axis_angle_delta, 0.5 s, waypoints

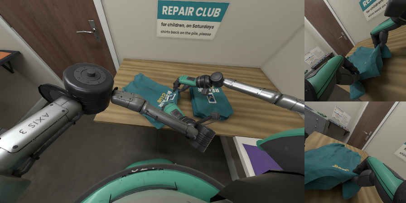R 500 -220 73, 13 34 -93, 65 68 34, 0, tips 15 39 125, 22 53 126, 2 50 126, -12 47 122, -27 49 109. L 347 -137 89, 39 4 -92, -83 -41 -37, 0, tips 15 -40 125, 20 -54 127, 3 -54 126, -13 -47 121, -28 -49 109. Base. Head -9 49. Camera 110 -12 533, 58 -10 -81, -15 -99 1

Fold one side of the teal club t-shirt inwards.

right position: 2.9 -3.5 -2.9; rotation: -0.74 0.65 0.15 6.1; thumb: 0.4 3.4 -1.6; index: -0.2 -2.0 -0.9; middle: 0.2 -0.9 -0.5; ring: 0.0 0.0 0.0; little: 0.0 0.0 0.0
left position: 2.2 -4.8 -4.4; rotation: -0.47 0.88 -0.04 4.4; thumb: 0.4 -3.3 -1.6; index: -0.1 2.1 -0.9; middle: 0.1 0.8 -0.4; ring: 0.0 0.0 0.0; little: 0.0 0.0 0.0
base: 0.0 0.0 0.0
